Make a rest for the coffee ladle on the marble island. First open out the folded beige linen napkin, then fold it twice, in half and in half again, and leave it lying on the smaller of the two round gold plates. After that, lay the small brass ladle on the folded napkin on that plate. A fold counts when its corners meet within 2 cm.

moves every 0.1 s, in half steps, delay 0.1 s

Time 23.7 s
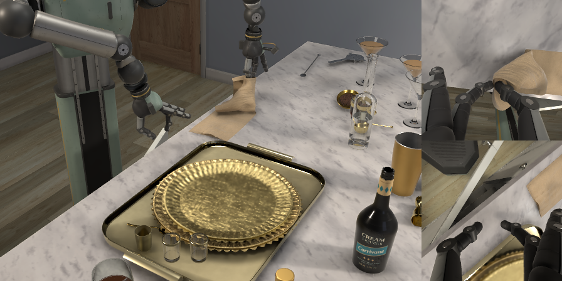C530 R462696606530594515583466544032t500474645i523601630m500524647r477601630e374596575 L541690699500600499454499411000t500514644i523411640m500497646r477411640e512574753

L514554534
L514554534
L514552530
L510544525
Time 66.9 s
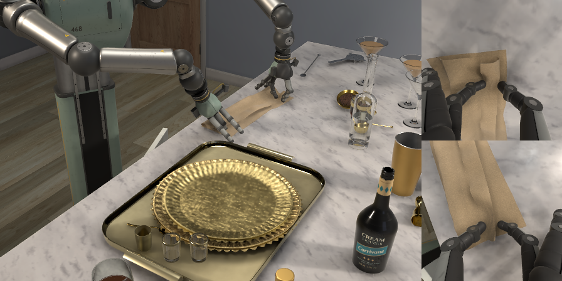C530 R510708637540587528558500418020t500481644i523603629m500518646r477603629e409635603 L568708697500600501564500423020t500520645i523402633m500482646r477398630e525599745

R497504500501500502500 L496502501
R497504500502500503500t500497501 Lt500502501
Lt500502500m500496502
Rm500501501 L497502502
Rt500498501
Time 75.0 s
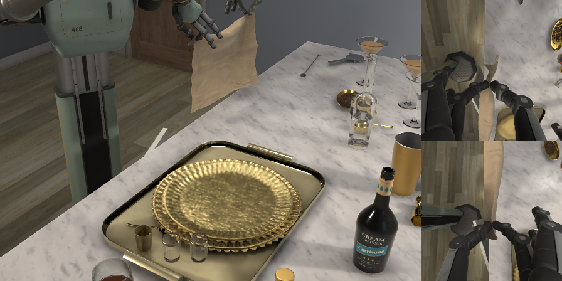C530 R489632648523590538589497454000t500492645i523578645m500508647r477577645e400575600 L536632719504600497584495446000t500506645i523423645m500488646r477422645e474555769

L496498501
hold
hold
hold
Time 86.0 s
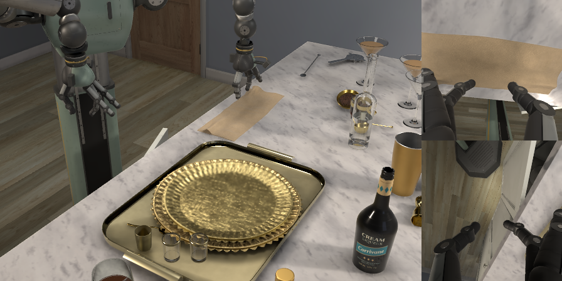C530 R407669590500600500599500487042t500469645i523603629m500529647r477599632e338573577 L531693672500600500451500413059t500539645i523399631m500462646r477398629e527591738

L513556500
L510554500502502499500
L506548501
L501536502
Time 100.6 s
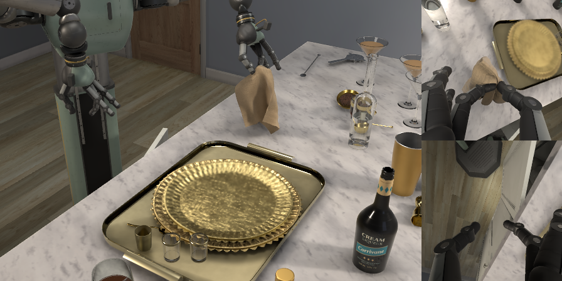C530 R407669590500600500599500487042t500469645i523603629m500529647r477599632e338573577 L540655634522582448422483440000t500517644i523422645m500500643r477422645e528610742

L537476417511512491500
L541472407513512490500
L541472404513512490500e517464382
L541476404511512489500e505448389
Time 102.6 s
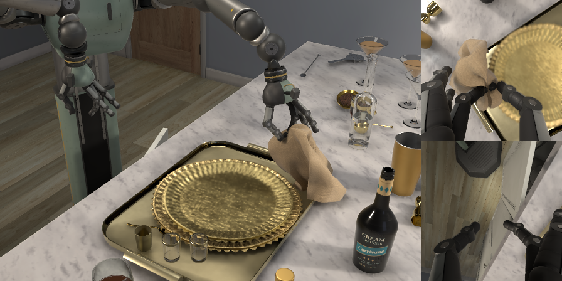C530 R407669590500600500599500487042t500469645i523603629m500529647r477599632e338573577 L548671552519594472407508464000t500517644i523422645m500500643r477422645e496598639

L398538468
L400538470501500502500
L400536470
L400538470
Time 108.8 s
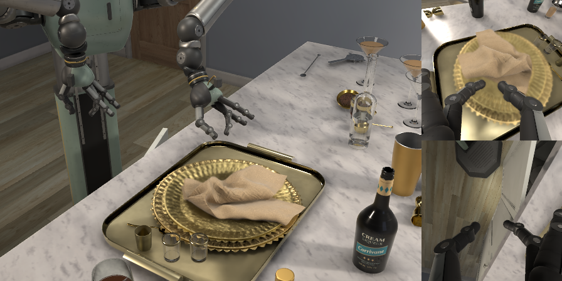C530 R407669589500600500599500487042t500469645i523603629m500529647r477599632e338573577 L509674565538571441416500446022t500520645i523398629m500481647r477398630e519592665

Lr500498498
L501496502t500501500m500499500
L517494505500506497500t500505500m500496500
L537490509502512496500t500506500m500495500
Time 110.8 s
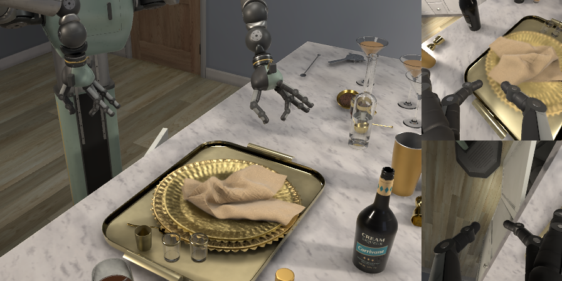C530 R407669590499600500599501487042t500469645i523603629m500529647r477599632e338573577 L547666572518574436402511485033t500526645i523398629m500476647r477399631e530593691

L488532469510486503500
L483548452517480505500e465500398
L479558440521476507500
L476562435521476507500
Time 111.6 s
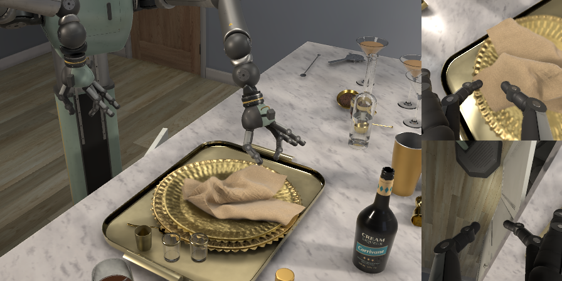C530 R407669589500600500599500487042t500469645i523603629m500529647r477599632e338573577 L542689551527588461409510461033t500526645i523398629m500476647r477399631e510602650

L504540486502498499500
L508542491
L507540489500500500500
L507534489
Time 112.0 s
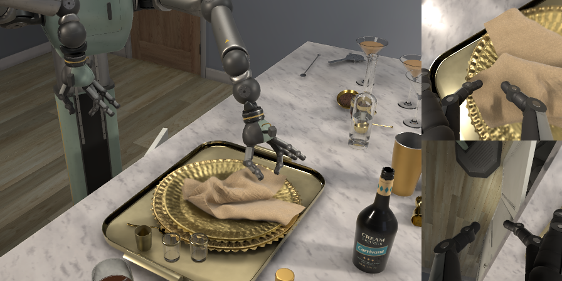C530 R407669590500600500599500487042t500469645i523603629m500529647r477599632e338573577 L544699548527589463409511460033t500526645i523398629m500476647r477399631e505610644

L503524495
hold
hold
hold
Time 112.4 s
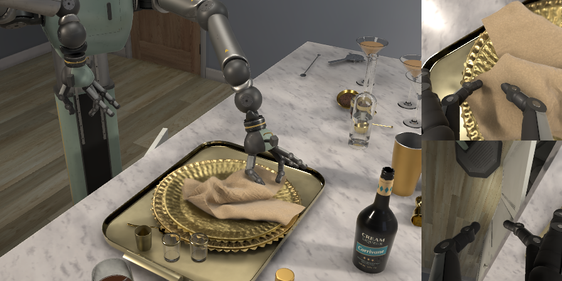C530 R407669589500600500599500487042t500469645i523603629m500529647r477599632e338573577 L545702547527589463409511460033t500526645i523398629m500476647r477399631e503613642

hold
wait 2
L498500504
L500500503498498501500
L500500503
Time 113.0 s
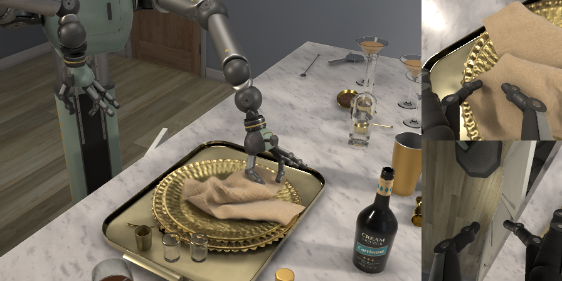C530 R407669589500600500599500487042t500469645i523603629m500529647r477599632e338573577 L545702547527589462409511460033t500526645i523398629m500476647r477399631e503613642

L500502503500500500500
hold
L497502502
L498502501
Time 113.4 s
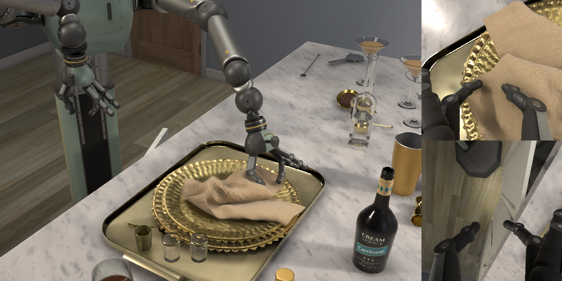C530 R407669589500600500599500487042t500469645i523603629m500529647r477599632e338573577 L545703546527589462409510459033t500526645i523398629m500476647r477399631e502614642

hold
hold
hold
L498498504
L500502503
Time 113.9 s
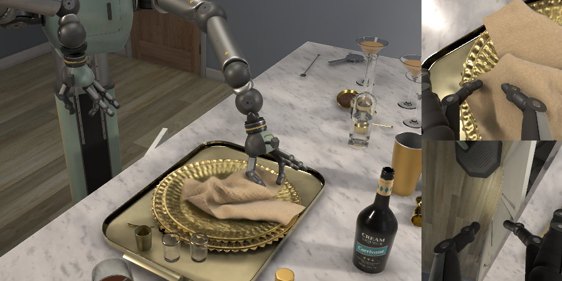C530 R407669589500600500599500487042t500469645i523603629m500529647r477599632e338573577 L545704546527589462409510459033t500526645i523398629m500476647r477399631e501615641

L500504503
hold
L498504504m500499500
hold
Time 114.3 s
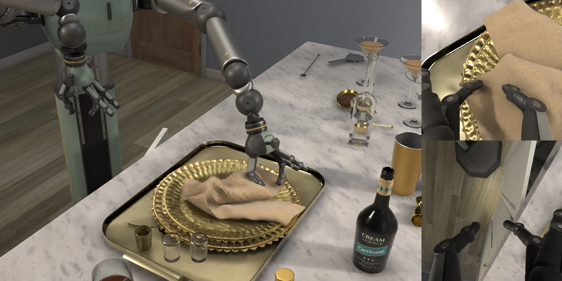C530 R406669590500600500599500487042t500469645i523603629m500529647r477599632e338573577 L545704546527589462409511459032t500526645i523398629m500477646r477399631e501616641

L498502504
hold
Lm500498501
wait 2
L498502504502500499500
L497504502502500493500m500498501
L497506502502500493500m500497501
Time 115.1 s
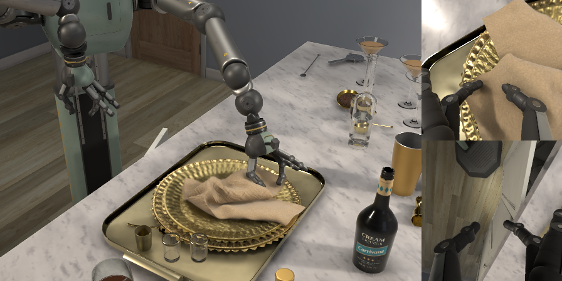C530 R407669590500600500599500487042t500469645i523603629m500529647r477599632e338573577 L545704546529588463410513459032t500526645i523398629m500476646r477399631e500616640

hold
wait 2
Lt500496500m500502501r500499499
L499506506t500495500m500504500
L499508506t500495500m500505500
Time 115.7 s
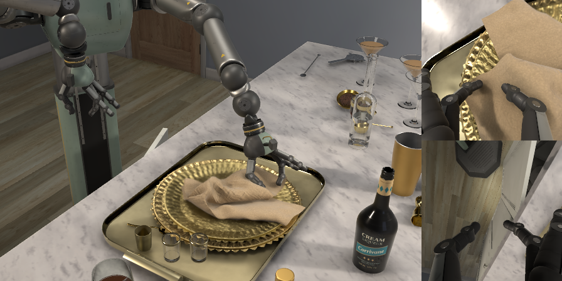C530 R406669590500600500599500487042t500469645i523603629m500529647r477599632e338573577 L545704545530588463410514459030t500524645i523398629m500477646r477399631e499616640

Lt500495500m500505500r500498498
Lt500495500m500504500
L501508507t500495500m500504500
Lt500495500m500504500
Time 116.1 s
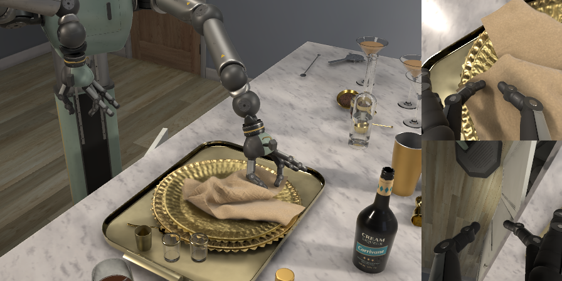C530 R406669589500600500599500487042t500469645i523603629m500529647r477599632e338573577 L545705545530588463410514460018t500519645i523398629m500483646r477400632e499616639

Lt500496500m500504500
Lt500496500m500504500
Lt500496500m500504500
Lm500505500
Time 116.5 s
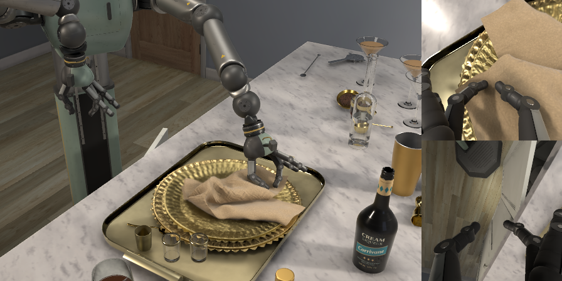C530 R406669589500600500599500487042t500469645i523603629m500529647r477599632e338573577 L545705545530588463410514460009t500514644i523398629m500487646r477400632e499616640

L501506507502500499500t500497501m500505500
Lt500497501m500505500
Lt500497501m500505500
Lt500496500m500505500
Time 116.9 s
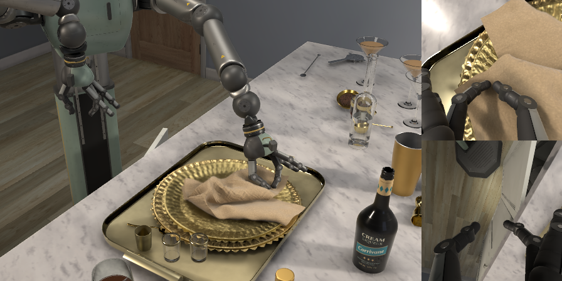C530 R406669590500600500599500487042t500469645i523603629m500529647r477599632e338573577 L545705545530588463410514460000t500510645i523398629m500493647r477400632e499617639

Lt500495500m500505500
L501504507t500501500m500498500r500496497
L501496507t500506500m500494499
L501488507t500511500m500491499r500498498
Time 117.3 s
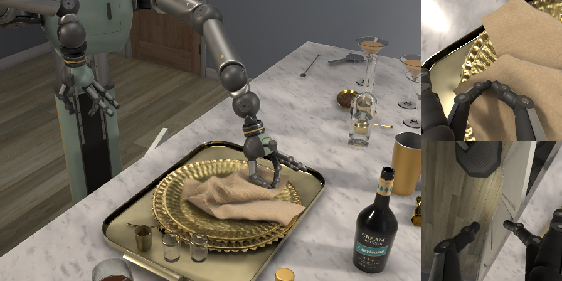C530 R407669589500600500599500487042t500469645i523603629m500529647r477599632e338573577 L545705545530588464410514460000t500510645i523398629m500492647r477398630e499616639

L495482507500500503500t500514500m500489500
L491478507496500508500t500512500m500488500
L487482503496500511500t500510500m500490500
L482488499496500511500t500506500
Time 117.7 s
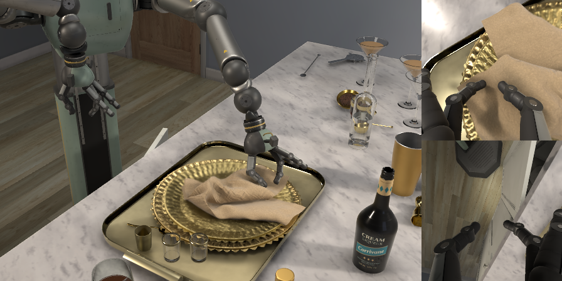C530 R407669590500600500599500487042t500469645i523603629m500529647r477599632e338573577 L544701546526589462409509459026t500523645i523398629m500479647r477397629e502613641

L479496496496500511500t500503500
L482502496495500509500
L486512498
L496516501500500503500
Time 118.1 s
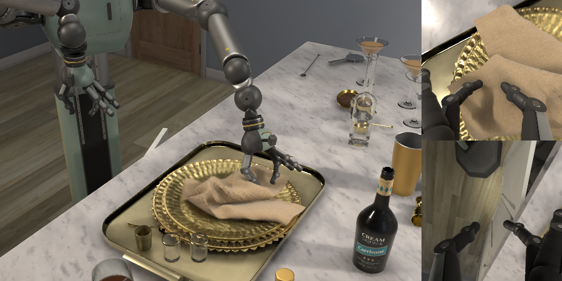C530 R407669589500600500599500487042t500469645i523603629m500529647r477599632e338573577 L540702544520589460409502459032t500526645i523398629m500476647r477397629e503614642

L498516501
L498512501
L498508504
hold
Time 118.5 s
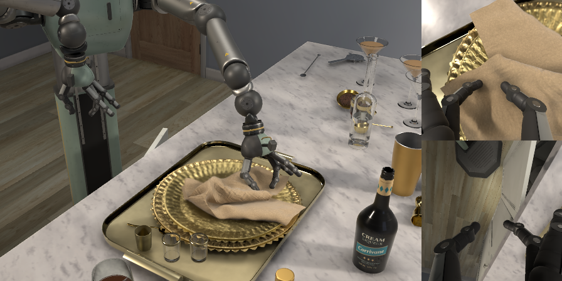C530 R406669589500600500599500487042t500469645i523603629m500529647r477599632e338573577 L540705544520589460409502459032t500526645i523398629m500476647r477397629e501616641

hold
hold
L498504504
L498506504t500501500
hold
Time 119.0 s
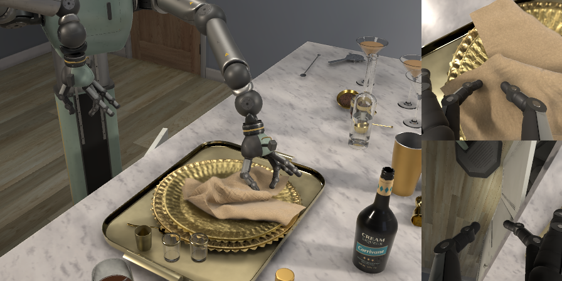C530 R407669590500600500599500487042t500469645i523603629m500529647r477599632e338573577 L540705543519589459409501459032t500526645i523398629m500476647r477397629e501617641

hold
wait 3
L498508504
hold
L498508507t500502501
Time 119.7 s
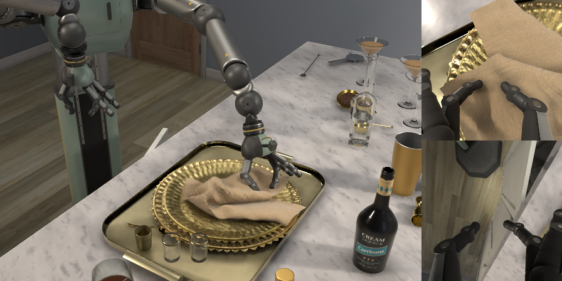C530 R406669590500600500599500487042t500469645i523603629m500529647r477599632e338573577 L540705543519589459409501459032t500525644i523398629m500476647r477397629e500617641

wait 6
Lt500502502
hold
hold
hold
Lt500503501
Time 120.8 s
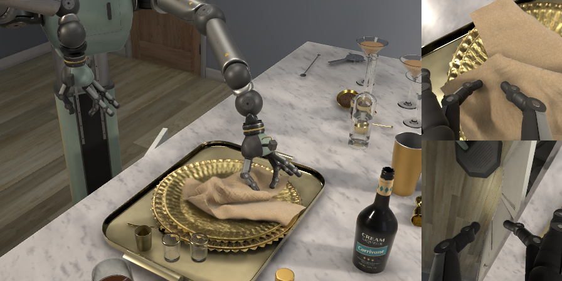C530 R406669590500600500599500487042t500469645i523603629m500529647r477599632e338573577 L541705544519589459409501459032t500526645i523398629m500476647r477397629e501617641

hold
hold
L498510507t500503500
hold
L495510507
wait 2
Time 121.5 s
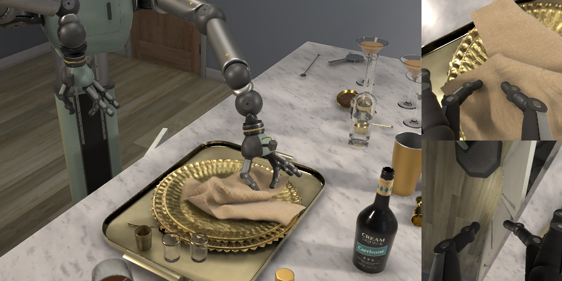C530 R406669590500600500599500487042t500469645i523603629m500529647r477599632e338573577 L540705544519589459409501459032t500526645i523398629m500476647r477397629e501617641

hold
hold
L498510507
hold
L496510508
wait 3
L498510507501500502500
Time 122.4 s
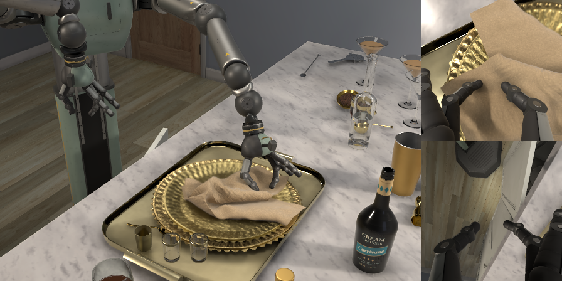C530 R406669590500600500599500487042t500469645i523603629m500529647r477599632e338573577 L540705544519589459409501459033t500526645i523398629m500476647r477397629e501617641

L498512507499500506500
hold
Lt500502502
hold
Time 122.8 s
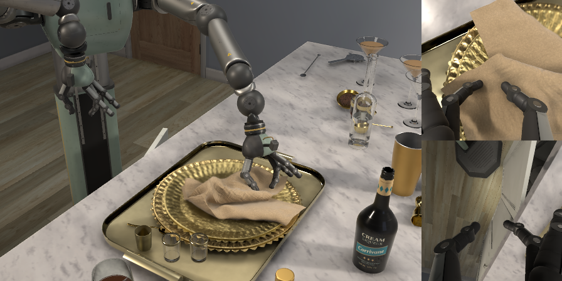C530 R406669590500600500599500487042t500469645i523603629m500529647r477599632e338573577 L540705544517589458409498459032t500526645i523398629m500476646r477397629e502617642

hold
Lm500499500
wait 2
L498512507501500502500
L498512507500500503500t500503500
L498512507
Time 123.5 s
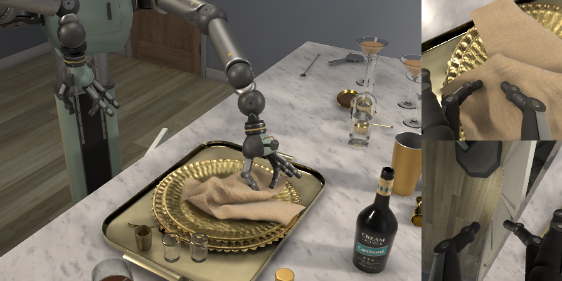C530 R406669590500600500599500487042t500469645i523603629m500529647r477599632e338573577 L540705544515589457409496459032t500526646i523398629m500476646r477397629e503617643

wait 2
Lm500498501
hold
Lm500497502
hold
L497512505501500504500
L497514505499500506500m500496502
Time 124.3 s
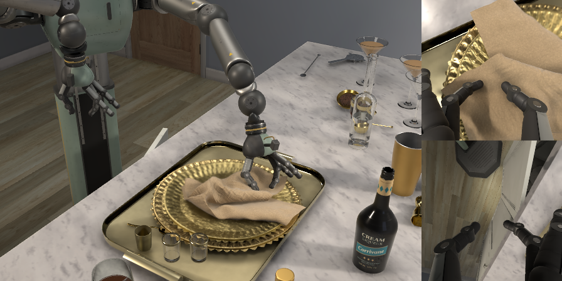C530 R406669590500600500599500487042t500469645i523603629m500529647r477599632e338573577 L541705544515589457409496459032t500527645i523398629m500477646r477397629e503617642

L495514507t500501500
hold
Lt500499500m500495502
hold
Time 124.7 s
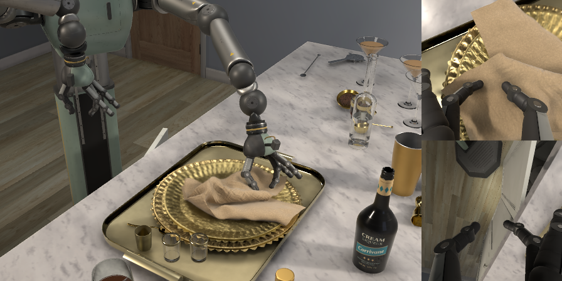C530 R406669590500600500599500487042t500469645i523603629m500529647r477599632e338573577 L541705544514589456409495459032t500527645i523398629m500477646r477397629e503617643

Lm500494502
hold
Lt500498500m500498502
Lt500495500m500503501
L496512508503500500500t500495500m500504501
Lt500495500
Lt500495500m500504501
